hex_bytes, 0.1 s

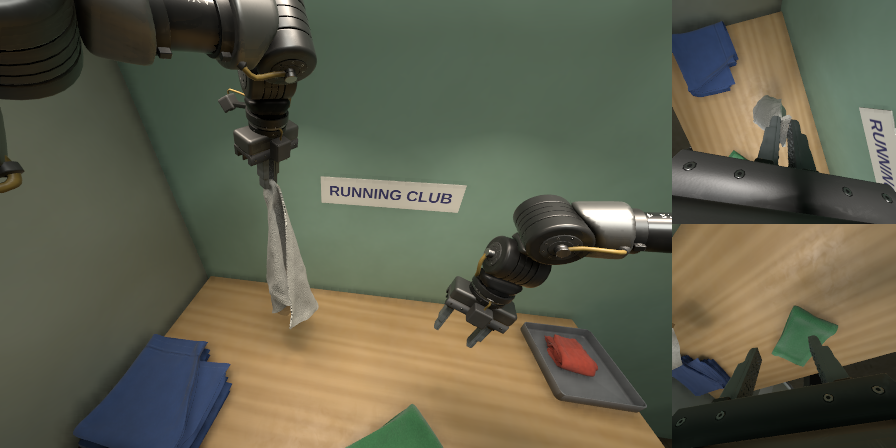R 256 490 303, -22 97 -2, 87 19 -46, 60. L -143 217 480, -19 95 25, 63 -7 77, 11. Base. Head 0 34. Camera 1660, 0 57 82, 100 0 0

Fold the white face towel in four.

7E67D78418927BC88A7B77E38077E77EF7F578FF3F800800800800800
